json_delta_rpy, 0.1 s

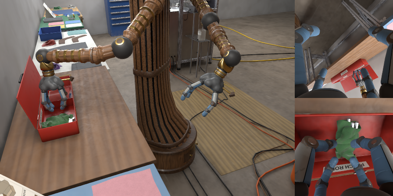R -311 -828 948, 12 -12 -98, 3 -99 13, 54, tips 0 -37 179, 37 0 179, 0 37 179, -37 0 179. L 407 -547 990, -44 -39 -81, 70 -72 -2, 160, tips 0 89 179, 90 0 179, 0 -90 179, -90 0 179. Base. Camera 643 -1505 1599, -41 76 -51, 89 46 -3

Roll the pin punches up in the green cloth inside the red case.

{"right": {"position": {"x": 2.7, "y": -1.6, "z": 4.2}, "rotation": {"roll": 0.4, "pitch": 1.0, "yaw": -0.1}, "grip": 0.30, "index": {"index_x": 1.4, "index_y": 0.0, "index_z": 0.0}, "middle": {"middle_x": 0.0, "middle_y": 1.4, "middle_z": 0.0}, "ring": {"ring_x": -1.4, "ring_y": 0.0, "ring_z": 0.0}}}
